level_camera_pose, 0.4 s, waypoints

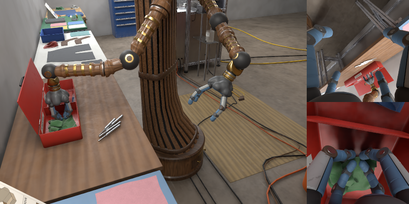R -550 727 1095, 0 100 -1, 97 0 -26, 19, tips 0 -21 176, 18 0 175, 0 18 175, -18 0 175. L 233 608 959, -57 81 -15, 28 2 -96, 160, tips 0 89 179, 90 0 179, 0 -90 179, -90 0 179. Base. Camera 1599, -2 51 86, 100 3 0
R362682524500600499597500474019t500500500i500500500m500500500r500500500 L558652490443581485528502404160t500500500i500500500m500500500r500500500 B500500500

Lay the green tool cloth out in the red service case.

R362682523500600499597500474011t500505498i492500496m500493496r507500496 L558652490443581486528503404159i501500499m500501500r500500499 B500500499
